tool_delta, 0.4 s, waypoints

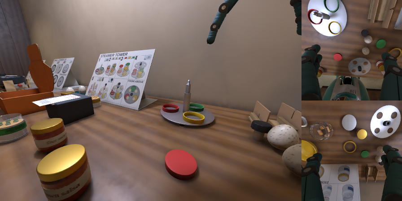R 364 -100 -44, 0 100 1, -88 0 48, 126, tips 0 -75 146, 12 74 147, -12 74 147. L 212 -71 259, 0 100 0, 88 0 -48, 126, tips 0 75 145, 12 -74 147, -12 -74 147. Base. Head 29 17. Camera 183, 0 30 96, 100 0 0

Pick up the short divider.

R500501500 L500499500 B509454492
